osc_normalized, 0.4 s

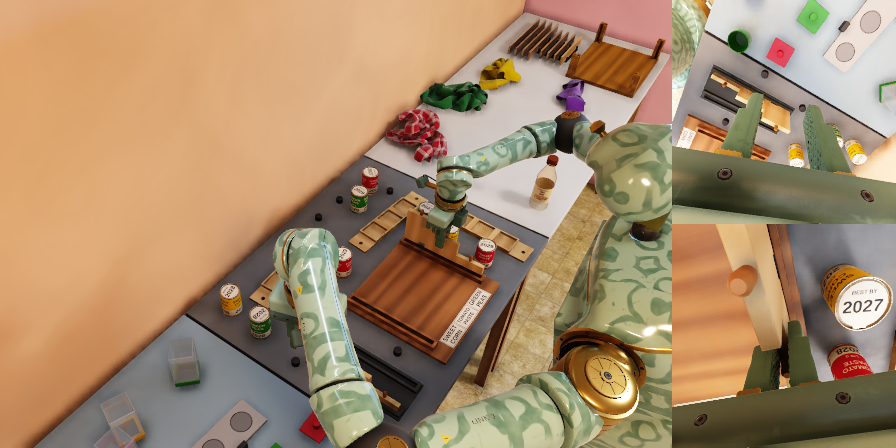R 500 -222 78, 0 0 -100, -5 -100 0, 9. L 505 327 302, 0 0 -100, 96 27 0, 38. Base. Camera 161 803 1142, 38 -61 -70, -84 -54 2

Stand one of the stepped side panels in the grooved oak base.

[-0.001, 0.003, -0.100, 0.000, 0.000, 0.000, 1.00, 0.000, 0.000, 0.000, 0.000, 0.000, 0.000, 0.32, 0.000, 0.000, 0.000]
